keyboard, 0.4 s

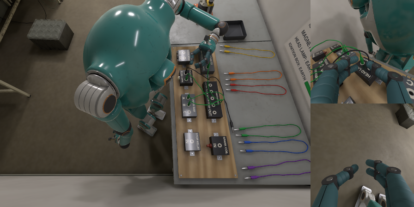R -390 1220 209, -54 74 40, 8 -43 90, 17, tips 0 -18 145, 12 16 146, -12 16 146. L 181 687 496, -62 29 -73, -69 25 68, 17, tips 0 18 145, 12 -16 146, -12 -17 146. Base. Camera 1580, -5 93 36, 100 5 0

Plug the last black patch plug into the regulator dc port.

L> d26 r26 s31 k3 e10 l24 x1
